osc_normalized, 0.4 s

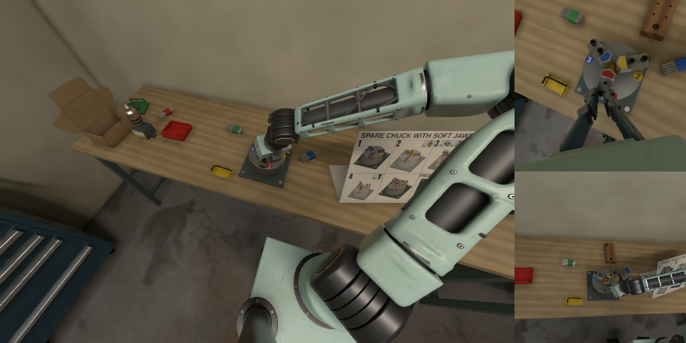R 391 260 983, 34 25 -91, 59 -81 -1, 12. Base. Camera -14 156 1517, 52 17 -84, 31 -95 0

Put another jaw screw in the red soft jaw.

[-0.001, 0.001, -0.005, 0.000, 0.000, 0.000, 0.66, 0.000, 0.000, 0.000]
